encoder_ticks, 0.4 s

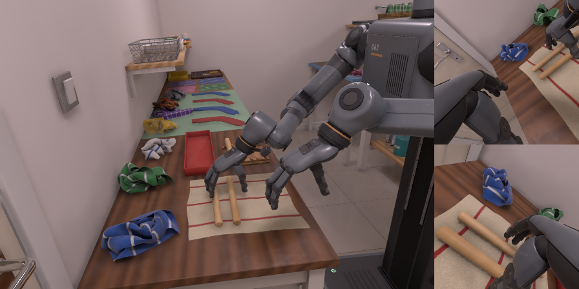R joints 41 14 -57 86 8 -77 65, 599 51 844, 1 0 -100, 100 3 1, 84, tips 17 -3 124, 28 98 125, 6 97 125, -17 97 122. L joints -5 88 -14 144 41 -62 64, 456 269 962, -1 1 -100, -100 1 1, 96, tips 17 13 122, 29 -106 123, 6 -107 125, -18 -107 121. Torso joints 663. Base. Camera 632 783 1325, -1 -91 -41, -100 5 -8
2511,2208,1403,3025,2140,1169,2790,84,17,-3,124,28,98,125,6,97,125,-17,97,122,1989,3050,1894,3685,2511,1347,2779,96,17,13,122,29,-106,123,6,-107,125,-18,-107,121,663,0,0,2048

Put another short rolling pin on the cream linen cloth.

2528,2197,1406,2993,2147,1178,2783,96,17,-9,123,29,103,125,6,103,125,-18,103,121,1989,3050,1894,3685,2511,1346,2779,96,17,13,122,29,-106,123,6,-107,125,-18,-107,121,663,0,0,2048
